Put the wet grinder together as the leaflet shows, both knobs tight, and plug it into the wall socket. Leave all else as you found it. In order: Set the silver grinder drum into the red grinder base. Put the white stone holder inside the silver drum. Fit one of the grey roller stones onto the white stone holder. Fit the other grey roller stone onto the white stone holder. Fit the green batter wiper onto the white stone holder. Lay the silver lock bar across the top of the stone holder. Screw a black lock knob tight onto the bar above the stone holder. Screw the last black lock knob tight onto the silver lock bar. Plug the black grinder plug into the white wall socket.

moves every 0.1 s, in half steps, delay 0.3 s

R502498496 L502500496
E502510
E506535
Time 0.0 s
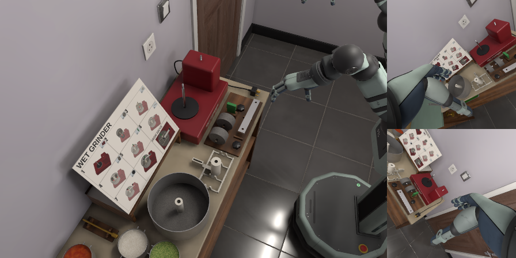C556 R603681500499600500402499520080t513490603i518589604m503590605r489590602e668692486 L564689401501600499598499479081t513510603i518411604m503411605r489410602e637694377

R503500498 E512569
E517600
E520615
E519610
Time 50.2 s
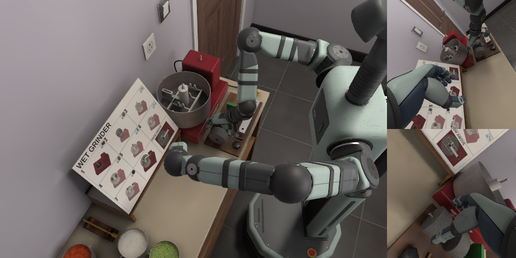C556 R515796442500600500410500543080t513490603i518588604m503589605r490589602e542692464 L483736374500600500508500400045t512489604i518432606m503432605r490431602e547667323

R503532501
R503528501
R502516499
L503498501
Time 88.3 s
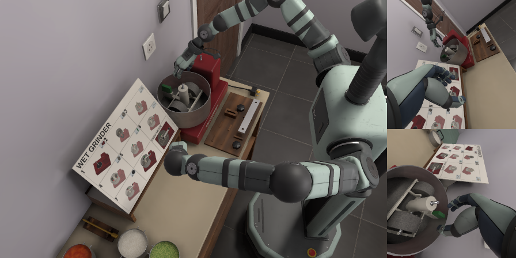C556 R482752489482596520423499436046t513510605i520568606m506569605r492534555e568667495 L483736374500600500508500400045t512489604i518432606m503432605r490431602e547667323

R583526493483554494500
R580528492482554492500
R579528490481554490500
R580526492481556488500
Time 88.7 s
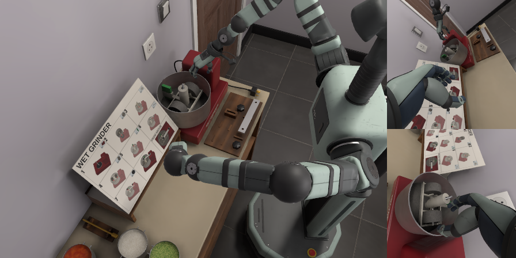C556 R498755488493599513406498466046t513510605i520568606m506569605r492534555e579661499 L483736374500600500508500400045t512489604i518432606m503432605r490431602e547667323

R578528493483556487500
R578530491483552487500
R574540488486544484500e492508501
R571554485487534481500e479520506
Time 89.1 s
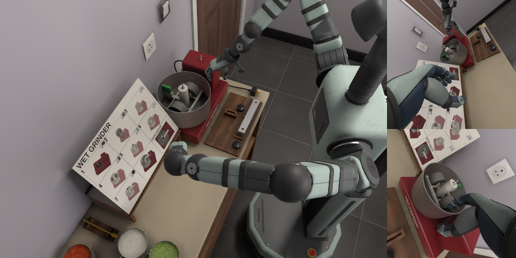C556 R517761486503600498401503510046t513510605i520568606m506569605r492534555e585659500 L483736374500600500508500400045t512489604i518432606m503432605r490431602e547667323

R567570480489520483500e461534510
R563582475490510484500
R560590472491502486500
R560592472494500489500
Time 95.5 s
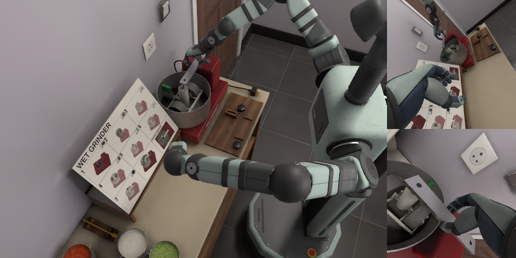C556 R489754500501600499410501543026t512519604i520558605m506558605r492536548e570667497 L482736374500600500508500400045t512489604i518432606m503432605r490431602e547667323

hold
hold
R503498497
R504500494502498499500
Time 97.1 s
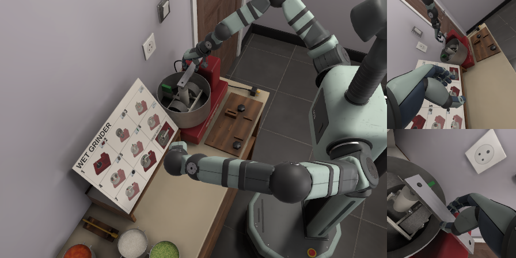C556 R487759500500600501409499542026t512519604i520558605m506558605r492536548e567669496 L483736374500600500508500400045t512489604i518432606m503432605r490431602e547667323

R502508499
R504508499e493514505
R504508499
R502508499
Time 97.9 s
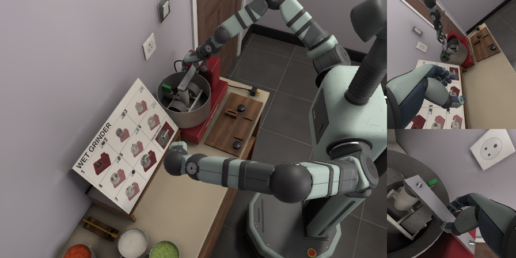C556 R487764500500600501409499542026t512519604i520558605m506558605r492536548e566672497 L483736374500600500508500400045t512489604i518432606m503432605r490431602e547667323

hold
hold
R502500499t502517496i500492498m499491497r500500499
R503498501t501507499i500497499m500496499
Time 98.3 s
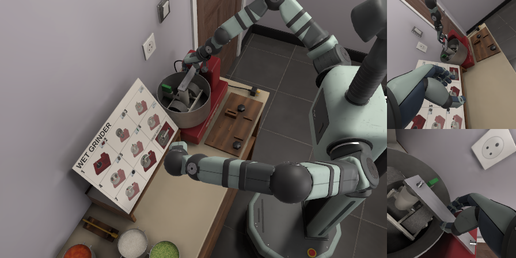C556 R487765500499600501409499542026t512519604i520558605m506558605r492536548e565673497 L483736374500600500508500400045t512489604i518432606m503432605r490431602e547667323

Rt500499500i500501500m500501500r500500501
R504498500r500500501
R504498499i499501500m500501500
R504496499t500500499i500501500m500501500
R504480499t500498500i500502500m500502500
R505464496501498502500t500494500i500506500m500507500r500499501
R515456482500492500500t500493501i500508500m500508500r500499504
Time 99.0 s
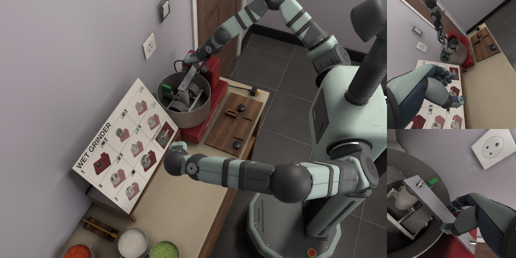C556 R487765500500600501409499542030t512516604i520560605m505560605r492536548e565673497 L483736374500600500508500400045t512489604i518432606m503432605r490431602e547667323

R527458462500482500500t500495500r500499504
R542472440498470501500t500498500r500499504
R556488422497462499500r500499504
R562496413499458498500
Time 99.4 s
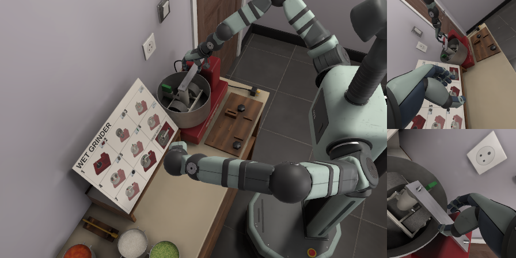C556 R489758498499600501408499538043t512511605i520566606m506567605r492535550e568669497 L482736374500600500508500400045t512489604i518432606m503432605r490431602e547667323

R562498409499456498500
R561504411499460498500
R561514416497466499500
R558530419497476497500e489506498
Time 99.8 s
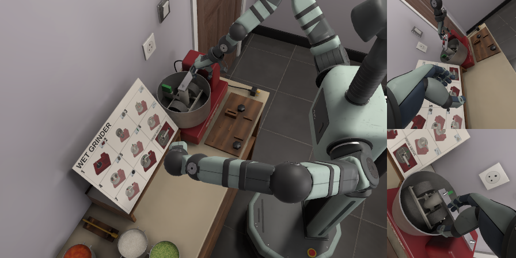C556 R500755482499600501401499512045t512510604i520568605m506568605r492534555e576664499 L483736374500600500508500400045t512489604i518432606m503432605r490431602e547667323

R555542424499486496500e467510486
R555554429500494494500
R554562431500498494500
R554566431500500494500
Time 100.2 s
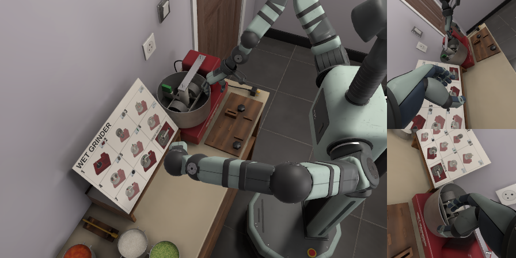C556 R512760465501600500401501490045t512510604i520568605m506568605r492534555e578663500 L483736374500600500508500400045t512489604i518432606m503432605r490431602e547667323

R554566431500500496500
R554564431501500497500
R552564432501500497500
R547570442
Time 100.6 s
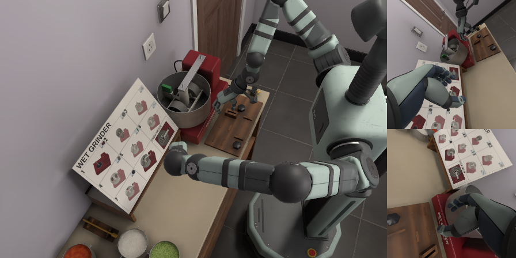C556 R523773450505600500401505488045t512510604i520568605m506568605r492534555e566666491 L482736374500600500508500400045t512489604i518432606m503432605r490431602e547667323

R540576453501500502500
R528578471500500504500
R516572486500500504500
R509558497498500507500
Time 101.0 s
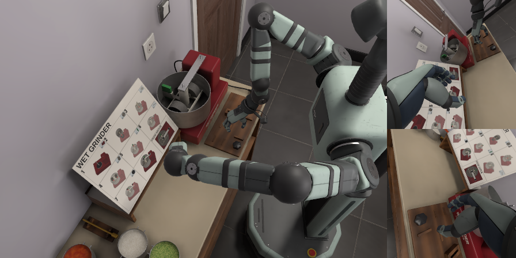C556 R533788437507600501401507488045t512510604i520568605m506568605r492534555e550674473 L483736374500600500508500400045t512489604i518432606m503432605r490431602e547667323

R508542499498500511500
R506522500e494534507
hold
hold
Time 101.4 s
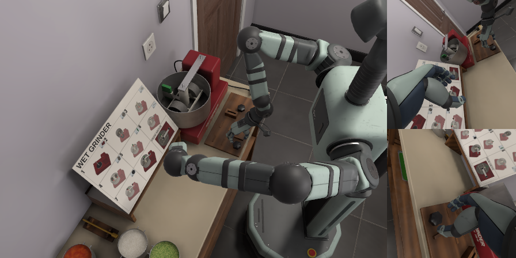C556 R536802434502600500401502488045t512510604i520568605m506568605r492534555e542690464 L482736374500600500508500400045t512489604i518432606m503432605r490431602e547667323

R503498501
R503502501
R500514500
R497526499
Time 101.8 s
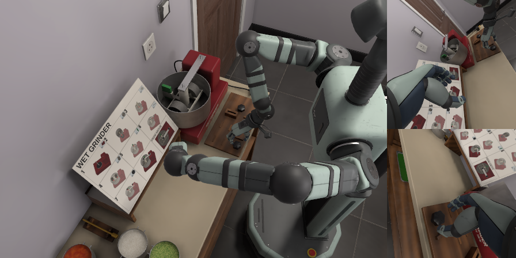C556 R536804434500600500401500488045t512510604i520568605m506568605r492534555e541695464 L483736374500600500508500400045t512489604i518432606m503432605r490431602e547667323

R497532499
R500532500
R502530499
R502526499
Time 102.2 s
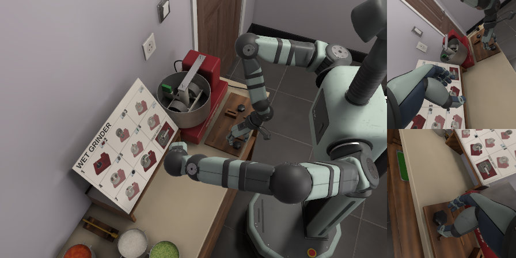C556 R536808434500600500401500488045t512510604i520568605m506568605r492534555e541698464 L483736374500600500508500400045t512489604i518432606m503432605r490431602e547667323

R502516499
hold
hold
hold
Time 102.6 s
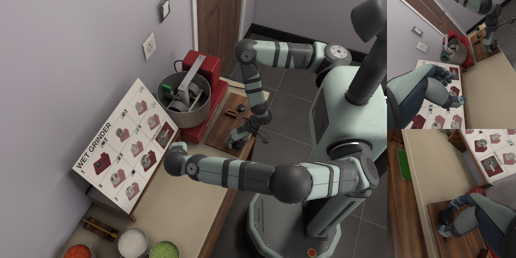C556 R536814434500600500401500488045t512510604i520568605m506568605r492534555e540703463 L483736374500600500508500400045t512489604i518432606m503432605r490431602e547667323

Rt500504500i500497500m500496500
Rt500506500i500495500m500495500
Rm500495500
Rt500504500i500495500m500495500
Rt500504500i500495500m500495500
Rt500504500i500494500m500495500
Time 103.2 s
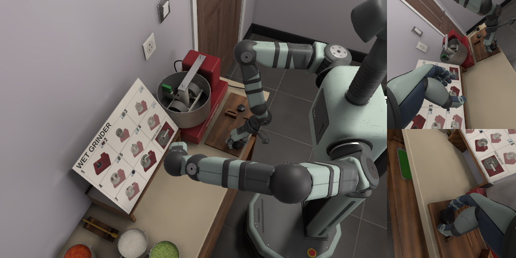C556 R536814434500600500401500488038t512514604i520565606m506565605r492534555e540704463 L483736374500600500508500400045t512489604i518432606m503432605r490431602e547667323

Rt500499500i500494500m500500499
Rt501504499i500498499m500498499
Rt501512498i499496499m500495498r500500498
Rt502518496i499495498m500493498
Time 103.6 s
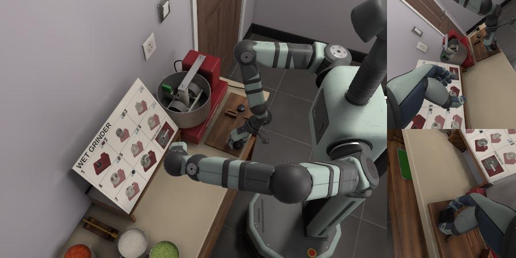C556 R536814434500600500401500488032t512515605i520560606m506561606r492534555e540704463 L483736374500600500508500400045t512489604i518432605m503432605r490431602e547667323

Rt501513498i499495499m500494499r500500497
Ri499494499
R503488501m499493498r500500498
R503470501r500500498
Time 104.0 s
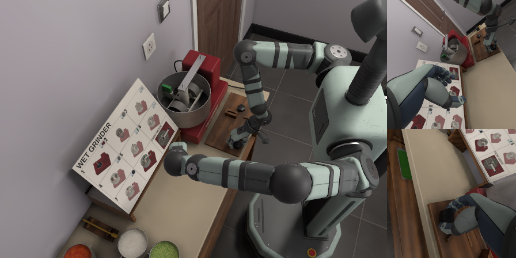C556 R536814434500600500401500488030t513517604i520560605m506560605r492534553e540704463 L483736374500600500508500400045t512489604i518432606m503432605r490431602e547667323

R500446504
R491426512r500500498
R480414522e528410541
R470408534r500500498e544402561
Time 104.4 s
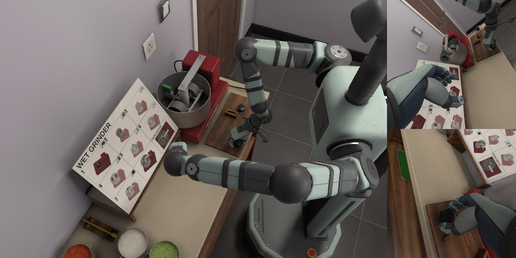C556 R536810434500600500401500488030t513517604i520560605m505560605r492534551e540702464 L482736374500600500508500400045t512489604i518432606m503432605r490431602e547667323

R461406544
R458406549
R456406548r500501499
R458406547
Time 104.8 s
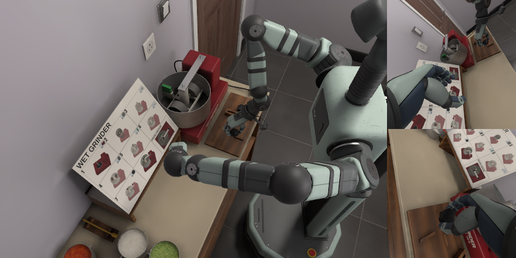C556 R530792440500600500401500488030t513517604i520560605m505560605r492534549e545684471 L483736374500600500508500400045t512489604i518432606m503432605r490431602e547667323

R453410547500494500500
R450418548500486500500
R443430549500476500500t500512498r499501499
R440442550500462500500
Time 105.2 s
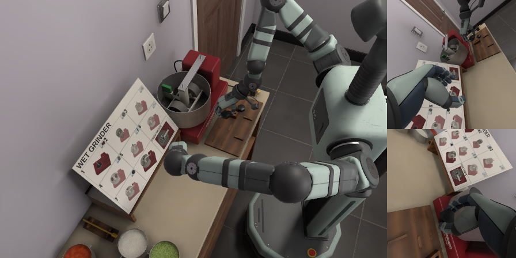C556 R521773450500600500401500488030t513517604i520560605m505560605r492535548e561666485 L483736374500600500508500400045t512489604i518432606m503432605r490431602e547667323

R437452549500452500500
R435460549501448502500t500513497
R438468546501454502500t501515497i500493499m500493498
R442478540500466500500t501517496i499492498m500492497
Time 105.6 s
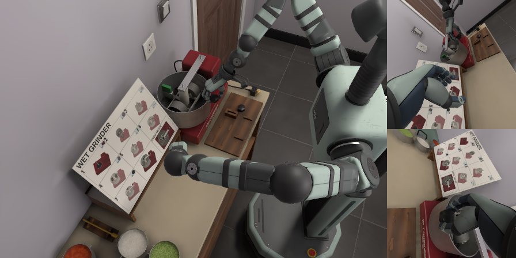C556 R508759460500600500406500467030t512517604i520560605m505560605r491536547e574662496 L483736374500600500508500400045t512489604i518432606m503432605r490431602e547667323

R447488535500478500500t501517496m500491497
R448496532500486500500
R447502535500492500500
R445506535
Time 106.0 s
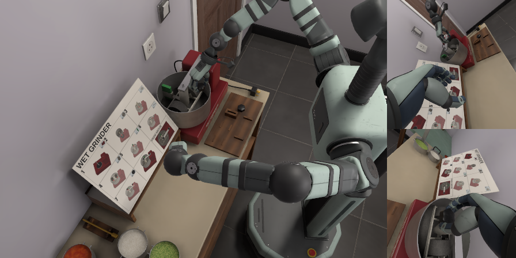C556 R495753469499600500419500441030t512517604i520559605m505560605r491536547e574665499 L483736374500600500508500400045t512489604i518432606m503432605r490431602e547667323

R450506531
R460506525
R474502516
R489500506t501512498i500495499m500494499
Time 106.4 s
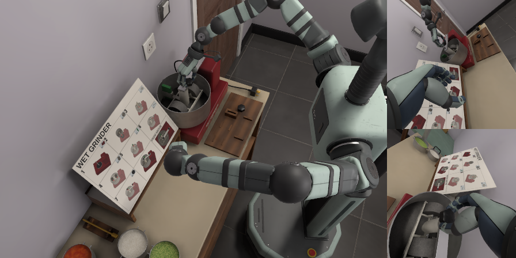C556 R483754477500600500422500437030t511517604i520559605m505560605r491536547e566672497 L483736374500600500508500400045t512489604i518432606m503432605r490431602e547667323

hold
hold
Rm500493498
hold
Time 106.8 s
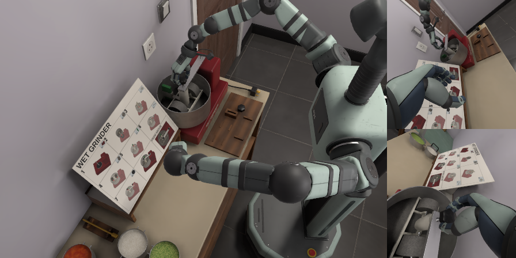C556 R478754480500600500422500437030t511517604i520559605m505560605r491536547e562676496 L482736374500600500508500400045t512489604i518432606m503432605r490431602e547667323

hold
R504500499503500501500
R504500499506500504500
R504500499506500504500
R503502497
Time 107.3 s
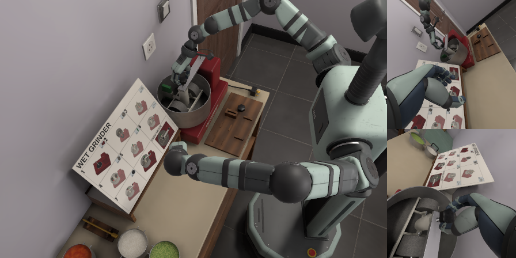C556 R478754480499600500422500437030t511517604i520559605m505560605r491536547e562676496 L482736374500600500508500400045t512489604i518432606m503432605r490431602e547667323

R501506497503500501500
R502508499
R504510499t502513498i499495499
R504510499
